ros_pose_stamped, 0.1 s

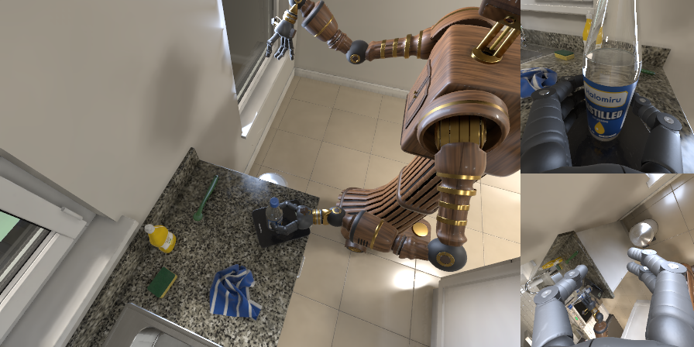R 757 -145 1230, 26 48 -84, -44 -71 -55, 59, tips 0 -39 145, 23 38 146, 0 37 146, -23 103 129. L 518 522 1012, 94 30 -16, 30 -95 0, 57, tips 0 39 144, 23 -35 147, 0 -36 146, -23 -36 147. Camera 410 861 1971, 21 -46 -86, -93 -36 -4
right_pose: {position: {x: 0.7572, y: -0.1449, z: 1.2302}, orientation: {x: -0.923, y: 0.257, z: -0.064, w: 0.279}}
right_gripper: {position: 0.0591}
right_thumb: {thumb_x: 0.0000, thumb_y: -0.0393, thumb_z: 0.1448}
right_index: {index_x: 0.0230, index_y: 0.0379, index_z: 0.1461}
right_middle: {middle_x: 0.0000, middle_y: 0.0374, middle_z: 0.1462}
right_ring: {ring_x: -0.0230, ring_y: 0.1025, ring_z: 0.1291}
left_pose: {position: {x: 0.5176, y: 0.5215, z: 1.0117}, orientation: {x: -0.751, y: -0.115, z: -0.642, w: 0.101}}
left_gripper: {position: 0.0570}
left_thumb: {thumb_x: 0.0000, thumb_y: 0.0392, thumb_z: 0.1442}
left_index: {index_x: 0.0230, index_y: -0.0354, index_z: 0.1468}
left_middle: {middle_x: 0.0000, middle_y: -0.0355, middle_z: 0.1465}
left_ring: {ring_x: -0.0230, ring_y: -0.0356, ring_z: 0.1468}

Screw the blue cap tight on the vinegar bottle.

right_pose: {position: {x: 0.7565, y: -0.1458, z: 1.2307}, orientation: {x: -0.923, y: 0.257, z: -0.064, w: 0.280}}
right_gripper: {position: 0.0597}
right_thumb: {thumb_x: 0.0000, thumb_y: -0.0397, thumb_z: 0.1449}
right_index: {index_x: 0.0230, index_y: 0.0382, index_z: 0.1462}
right_middle: {middle_x: 0.0000, middle_y: 0.0378, middle_z: 0.1463}
right_ring: {ring_x: -0.0230, ring_y: 0.1030, ring_z: 0.1295}
left_pose: {position: {x: 0.5170, y: 0.5214, z: 1.0107}, orientation: {x: -0.751, y: -0.115, z: -0.643, w: 0.101}}
left_gripper: {position: 0.0421}
left_thumb: {thumb_x: 0.0000, thumb_y: 0.0052, thumb_z: 0.1340}
left_index: {index_x: 0.0230, index_y: -0.0149, index_z: 0.1420}
left_middle: {middle_x: 0.0000, middle_y: -0.0169, middle_z: 0.1424}
left_ring: {ring_x: -0.0230, ring_y: -0.0161, ring_z: 0.1421}
